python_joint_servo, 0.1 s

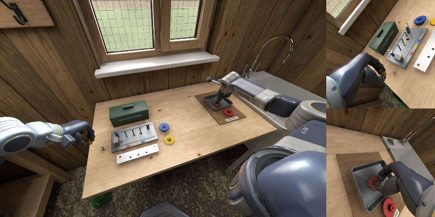R joints 68 89 -97 66 61 -61 60, 560 -567 54, 1 0 -100, 62 -78 1, 15, tips 15 33 124, 23 64 125, 7 61 125, -10 43 56, -22 42 51. L joints 68 84 -80 117 76 -66 22, 449 191 115, 0 0 -100, -88 47 0, 5, tips 15 -35 124, 24 -56 125, 6 -54 125, -10 -42 57, -22 -41 51. Torso joints 517. Base. Head -18 43. Camera 112 -27 543, 69 -23 -69, -31 -95 0
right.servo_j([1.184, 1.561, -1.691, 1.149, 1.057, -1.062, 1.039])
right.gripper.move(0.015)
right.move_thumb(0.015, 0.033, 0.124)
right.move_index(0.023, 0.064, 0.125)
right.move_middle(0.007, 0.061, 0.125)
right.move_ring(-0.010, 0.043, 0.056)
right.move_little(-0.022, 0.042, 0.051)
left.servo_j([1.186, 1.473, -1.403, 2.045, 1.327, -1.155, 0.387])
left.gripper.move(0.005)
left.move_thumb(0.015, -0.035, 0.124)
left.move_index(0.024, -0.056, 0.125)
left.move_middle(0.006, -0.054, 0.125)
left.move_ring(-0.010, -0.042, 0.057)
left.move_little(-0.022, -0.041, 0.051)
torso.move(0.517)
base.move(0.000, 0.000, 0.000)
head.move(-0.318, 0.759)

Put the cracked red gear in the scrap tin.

right.servo_j([1.262, 1.611, -1.664, 1.236, 1.093, -1.100, 1.021])
right.gripper.move(0.029)
right.move_thumb(0.015, 0.025, 0.124)
right.move_index(0.023, 0.071, 0.125)
right.move_middle(0.007, 0.069, 0.124)
right.move_ring(-0.010, 0.042, 0.059)
right.move_little(-0.021, 0.040, 0.054)
left.servo_j([1.186, 1.475, -1.401, 2.047, 1.328, -1.156, 0.388])
left.gripper.move(0.000)
left.move_thumb(0.017, -0.042, 0.122)
left.move_index(0.022, -0.050, 0.123)
left.move_middle(0.006, -0.053, 0.125)
left.move_ring(-0.011, -0.042, 0.057)
left.move_little(-0.021, -0.041, 0.051)
